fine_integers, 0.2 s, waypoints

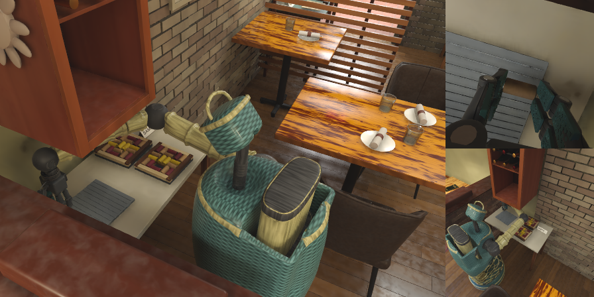R 687 285 88, 0 0 -100, 100 7 0, 48. Base. Camera -338 755 1202, 40 -66 -64, -83 -55 5
68710,28466,8844,-21388,-22982,-64,4805,0,0,0

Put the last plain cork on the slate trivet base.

67307,22767,9609,-21314,-23010,32,3922,-2,0,-3
